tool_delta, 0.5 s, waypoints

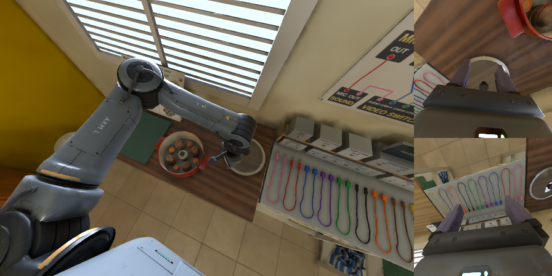R 552 361 -75, 0 100 0, -88 0 48, 94. L 98 634 193, 0 100 0, -34 0 94, 56. Base. Head 29 64. Camera 1557, 0 90 44, 100 0 0

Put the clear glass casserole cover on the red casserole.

R500500500 L500501500500500500500 B500433500
